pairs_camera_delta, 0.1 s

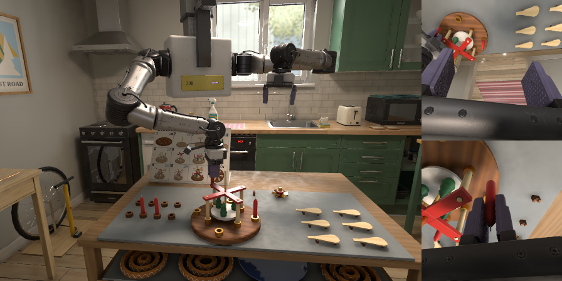R 12 126 945, 1 97 23, -21 -22 95, 13. L 261 -151 937, -6 99 15, 90 12 -41, 90. Base. Camera 1360, -1 -97 -23

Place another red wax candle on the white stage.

R: position x=+50 y=+11 z=+4 rotation rx=-0.4 ry=-2.3 rz=-0.9 grip=-6 | L: position x=+0 y=+0 z=+0 rotation rx=+0.0 ry=+0.0 rz=+0.0
